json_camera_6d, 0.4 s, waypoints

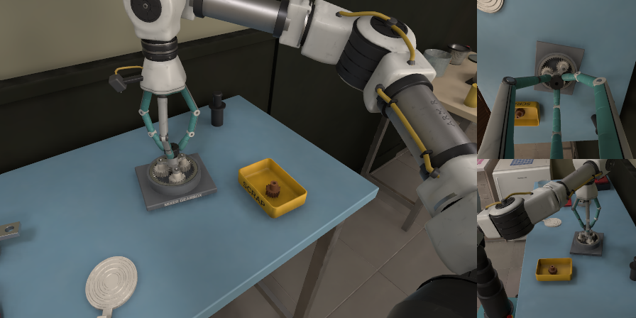R -142 -22 685, -4 77 63, -5 -63 77, 26, tips 0 -19 198, 17 9 199, -17 11 199. Camera 521, 4 -77 -63
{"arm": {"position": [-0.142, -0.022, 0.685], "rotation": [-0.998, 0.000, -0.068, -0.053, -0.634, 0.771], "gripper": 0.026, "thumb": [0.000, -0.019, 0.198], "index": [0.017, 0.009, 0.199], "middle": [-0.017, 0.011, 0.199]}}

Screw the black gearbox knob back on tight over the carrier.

{"arm": {"position": [-0.141, -0.022, 0.684], "rotation": [-0.899, -0.307, 0.313, 0.436, -0.554, 0.709], "gripper": 0.010, "thumb": [0.000, -0.012, 0.196], "index": [0.005, 0.003, 0.194], "middle": [-0.006, 0.004, 0.195]}}
